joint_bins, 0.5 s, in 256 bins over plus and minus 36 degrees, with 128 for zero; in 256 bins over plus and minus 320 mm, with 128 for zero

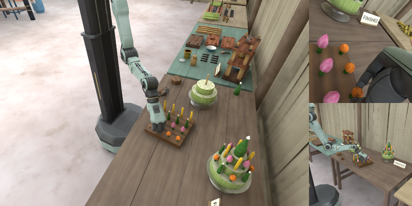R joints 37 20 76 -6 -59 9, 591 -386 67, 0 0 -100, 70 -71 0, 9, tips 19 35 149, 21 73 150, 8 52 89, -14 49 79. Torso joints 713. Base. Camera 864 -994 847, -34 67 -66, 88 47 2

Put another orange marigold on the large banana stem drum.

126 127 151 127 106 129 0 128 128 128 128 128 128 128 128 126 128 128 126 128 128 128 128
